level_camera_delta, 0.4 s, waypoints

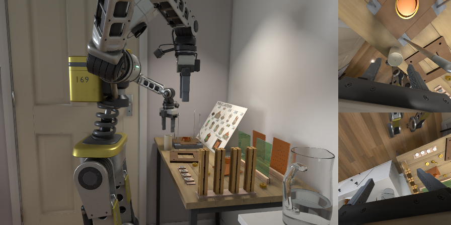R 48 56 751, 0 100 0, 0 0 100, 110. L 0 296 1367, 0 100 0, 65 0 -76, 67. Base. Camera 1199, 0 14 99, 100 -2 0

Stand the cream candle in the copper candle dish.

R500500500 L501555500500499500500 B500500500
